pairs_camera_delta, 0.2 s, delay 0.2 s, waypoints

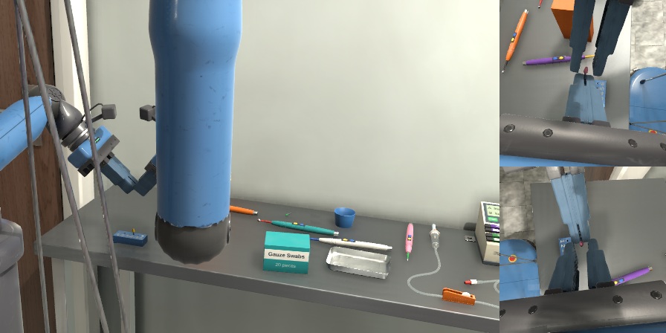R -210 36 1142, -61 56 56, 26 -53 81, 16. L -243 36 1154, 67 70 24, -26 53 -81, 1. Camera 533, 5 -95 -32

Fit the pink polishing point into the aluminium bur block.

R: position x=+1 y=-1 z=+0 rotation rx=-0.1 ry=+0.0 rz=+0.1 grip=-16 | L: position x=+1 y=+0 z=+1 rotation rx=+0.6 ry=+0.5 rz=+0.1 grip=-1
